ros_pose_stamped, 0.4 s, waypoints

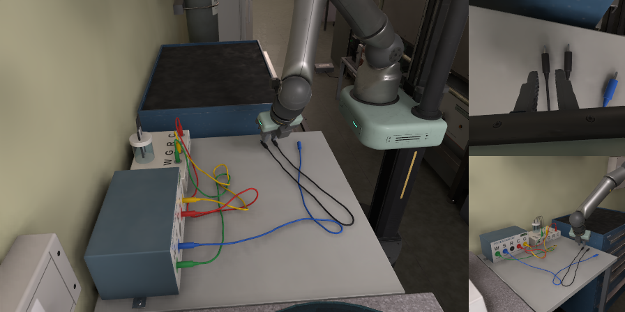R 446 240 52, 16 -52 -84, -96 -29 0, 20. Camera 589 1093 587, -4 -82 -57, -100 7 -3
pose: {position: {x: 0.4458, y: 0.2399, z: 0.0519}, orientation: {x: 0.771, y: -0.570, z: 0.229, w: 0.170}}
gripper: {position: 0.0204}

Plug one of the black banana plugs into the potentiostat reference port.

pose: {position: {x: 0.4545, y: 0.2174, z: 0.0153}, orientation: {x: 0.768, y: -0.573, z: 0.228, w: 0.171}}
